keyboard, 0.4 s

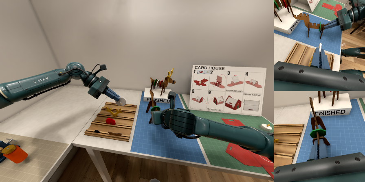R 107 341 335, -9 64 76, 99 0 12, 3. L -98 263 368, 76 65 -2, -2 -1 -100, 3. Base. Camera 432, 0 52 86, 100 0 0

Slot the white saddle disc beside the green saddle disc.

R> x3 L> d97 r1 w15 q5 x3
